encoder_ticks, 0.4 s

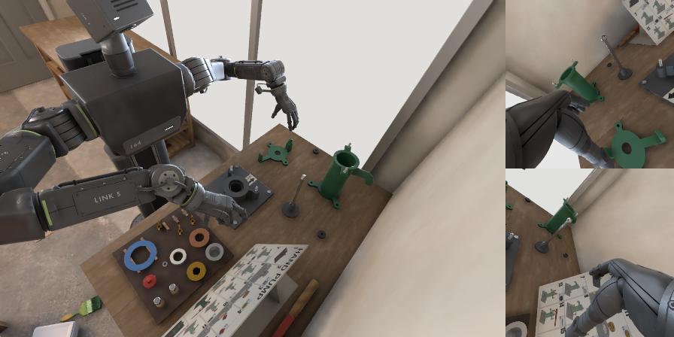R joints 112 39 -111 123 59 -44 50, 486 -24 262, 23 2 -97, 64 75 16, 81, tips 13 -11 103, 20 89 104, 5 90 105, -9 34 55, -18 33 50. L joints -53 47 70 134 76 -76 2, 294 457 205, 0 0 -100, -100 0 0, 81, tips 13 10 103, 18 -89 104, 3 -89 105, -11 -90 102, -24 -88 86. Torso joints 720. Base. Camera 717 -216 839, -40 50 -77, 71 70 7
3327,2491,787,3444,2723,1543,2615,81,13,-11,103,20,89,104,5,90,105,-9,34,55,-18,33,50,1445,2579,2843,3571,2911,1187,2075,81,13,10,103,18,-89,104,3,-89,105,-11,-90,102,-24,-88,86,720,0,0,2048

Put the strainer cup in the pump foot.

3322,2509,787,3452,2835,1465,2699,81,13,-10,103,20,89,104,5,90,105,-9,34,56,-18,33,50,1445,2579,2842,3572,2910,1188,2075,81,13,10,103,18,-89,104,3,-89,105,-11,-90,102,-24,-88,86,720,0,0,2048
